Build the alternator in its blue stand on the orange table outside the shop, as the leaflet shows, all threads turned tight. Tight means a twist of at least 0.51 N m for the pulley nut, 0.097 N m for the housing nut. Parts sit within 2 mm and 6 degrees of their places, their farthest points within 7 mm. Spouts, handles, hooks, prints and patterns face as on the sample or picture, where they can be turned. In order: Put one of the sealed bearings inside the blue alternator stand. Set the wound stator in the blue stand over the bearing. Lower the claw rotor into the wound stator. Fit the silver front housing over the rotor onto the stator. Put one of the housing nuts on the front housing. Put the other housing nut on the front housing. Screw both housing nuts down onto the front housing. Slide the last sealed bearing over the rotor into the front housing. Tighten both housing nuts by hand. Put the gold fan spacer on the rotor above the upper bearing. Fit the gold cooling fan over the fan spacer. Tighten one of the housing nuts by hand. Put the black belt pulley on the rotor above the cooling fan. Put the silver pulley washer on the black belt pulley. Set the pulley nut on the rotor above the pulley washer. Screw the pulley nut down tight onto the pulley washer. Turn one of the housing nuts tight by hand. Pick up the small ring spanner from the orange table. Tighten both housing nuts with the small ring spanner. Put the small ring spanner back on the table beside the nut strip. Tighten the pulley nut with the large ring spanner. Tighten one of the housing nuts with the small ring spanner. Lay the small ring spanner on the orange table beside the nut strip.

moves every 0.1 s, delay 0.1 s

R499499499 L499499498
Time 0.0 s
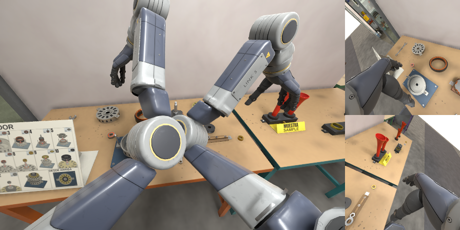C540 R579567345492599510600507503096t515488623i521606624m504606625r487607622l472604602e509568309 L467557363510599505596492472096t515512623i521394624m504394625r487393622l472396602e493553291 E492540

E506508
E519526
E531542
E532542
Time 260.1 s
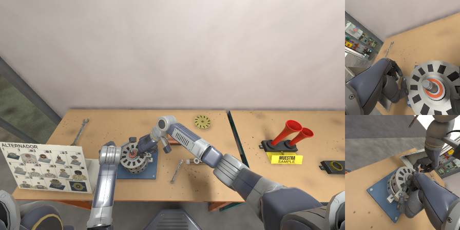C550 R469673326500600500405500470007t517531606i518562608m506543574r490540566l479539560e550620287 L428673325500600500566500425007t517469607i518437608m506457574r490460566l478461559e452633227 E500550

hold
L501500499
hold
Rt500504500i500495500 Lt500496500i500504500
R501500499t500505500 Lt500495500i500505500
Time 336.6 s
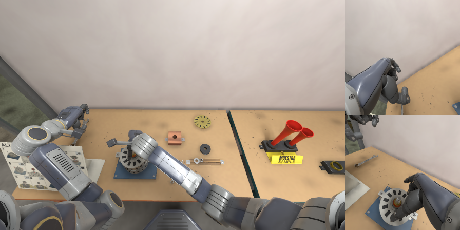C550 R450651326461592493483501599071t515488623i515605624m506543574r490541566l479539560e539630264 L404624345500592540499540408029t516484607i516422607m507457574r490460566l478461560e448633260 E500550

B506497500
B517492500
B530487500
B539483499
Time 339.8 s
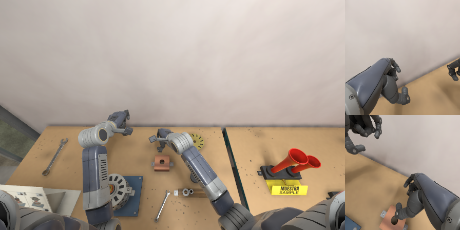C550 R484664337459591494487500599032t516515611i515580612m506543574r490541566l479539560e552634250 L449641351514595528502528404029t516484607i516422607m507457574r490460566l478461560e451635243 E500550

R541515512500502500500t500499501i500499500 L552519506496501495500
R541516513500502501500t500503499i500497499m500500498r500500498l500500499 L551518506496500495500
R541516513500502501500t500501499i500500499m501500500r500501500l500499500 L550519505496500495500
R541515512t500503498i500498498m501500499r500500499l500500499 L550519506496501495500
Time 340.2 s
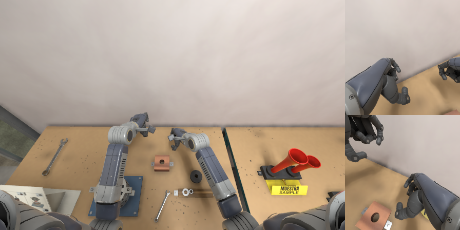C550 R501670343458591496490500600029t516516609i516577610m506543573r490540565l479539559e553635247 L471650353521595521503521402029t516484607i516422607m507457574r490460566l478461560e451635245 E500550

R541515512500502500500t501505498i501495497m500500497r500500497l500500497 L551519506496501495500
R541515513t500498499i500502499m500500501r500500501l500500501 L551519506496501495500
R540515512500502500500l500500502 L550520506496501495500
R540515512l500500502 L549521506496500495500
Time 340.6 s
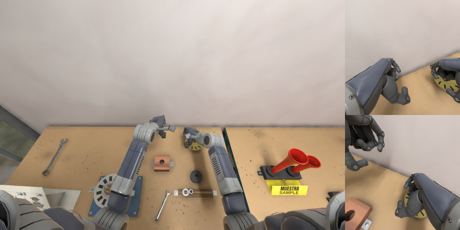C550 R519677349457590497493500600023t516520607i517574607m506543572r490540563l479539557e553635248 L494659356529595515503514401029t516484607i516422607m507457574r490460566l478461560e454634251 E500550

R540515512501502500500 L548524505496501495500
R540515513501502500500 L543531505496501494500
R540516512500502500500 L535538504496501494500
R538516512500502501500 L521546502496500495500
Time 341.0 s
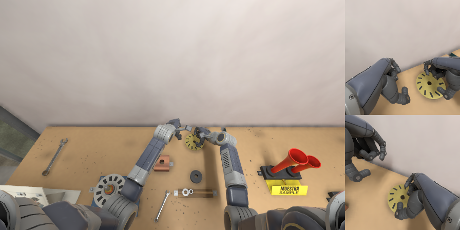C550 R537684355457590498495500600029t516516607i516578607m507543574r490540566l479539559e554634253 L514670359536593508503507400029t516484607i516422607m507457574r490460566l478461560e459632259 E500550

R534516510 L508549501496500495500
R522515506 L500542500497500496500
R511513503500501499500 L498529499498500497500
R503508500 L498514499
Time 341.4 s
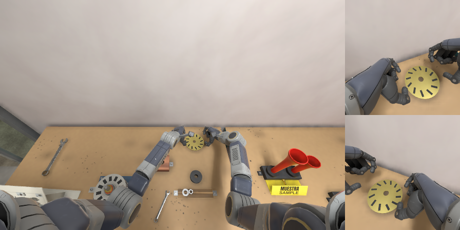C550 R551692359456590499497500600029t516516607i516578607m507543574r490540566l479539559e556632261 L521690359542591502502501400029t516484607i516422607m507457574r490460566l478461560e462630264 E500550

hold
hold
L498500498
hold
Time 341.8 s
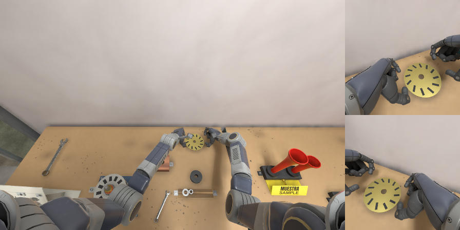C550 R552694360456590499498500600029t516516607i516578607m507543574r490540566l479539559e557632262 L521694360544590501502500400029t516484607i516422607m507457574r490460566l478461560e463630265 E500550

hold
L499499500
R498499499
L499499499
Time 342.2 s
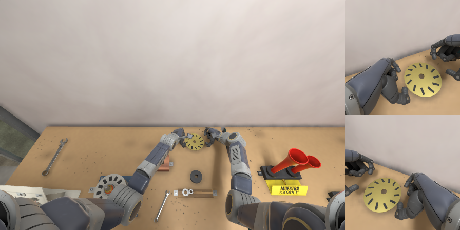C550 R552694360456590499498500600029t516516607i516578607m507543574r490540566l479539559e557632262 L520694359544590501502500400029t516484607i516422607m507457574r490460566l478461560e462630265 E500550

hold
hold
R500507499 L499508499500501500500
R500516499 L499517498
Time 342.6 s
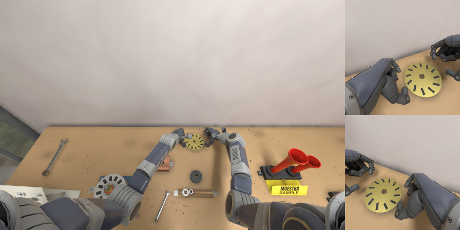C550 R551694360456590499498500600029t516516607i516578607m507543574r490540566l479539559e557632262 L520694360544590501502500400029t516484607i516422607m507457574r490460566l478461560e462630265 E500550

R500519499 L499519499500501499500
R500516499 L500517499
R500512499 L499512499
R500508499 L499508498
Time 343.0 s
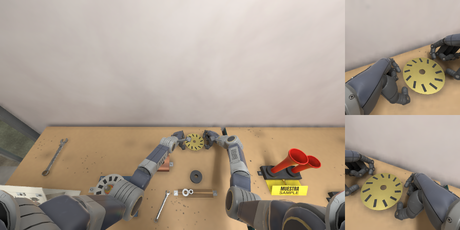C550 R552702360456590499498500600029t516516607i516578607m507543574r490540566l479539559e557631264 L520702359544590500501500400029t516484607i516422607m507457574r490460566l478461560e463628268 E500550

R499504499 L499503499
hold
Lt500501500
L500501499
